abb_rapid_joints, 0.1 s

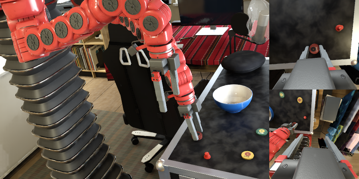R joints 52 36 -28 4 16 -38 8, 666 -255 497, 0 0 -100, 0 -100 0, 80. L joints 11 28 -25 -4 -11 -21 44, 656 -78 241, 17 0 -98, 1 -100 0, 37. Torso joints 838. Camera 1027 -912 939, -52 72 -46, 85 48 -20
T_ROB_R: MoveAbsJ [52.2,35.8,-27.6,3.6,15.7,-37.9,8.3], vmax, fine, tool0;
T_ROB_R: g_MoveTo 80.0;
T_ROB_L: MoveAbsJ [10.8,28.5,-25.2,-3.8,-11.0,-21.5,43.6], vmax, fine, tool0;
T_ROB_L: g_MoveTo 36.8;
Set_torso [838.2];

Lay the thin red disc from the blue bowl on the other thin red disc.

T_ROB_L: MoveAbsJ [10.5,28.4,-25.0,-3.7,-11.1,-21.6,43.6], vmax, fine, tool0;
T_ROB_L: g_MoveTo 47.8;
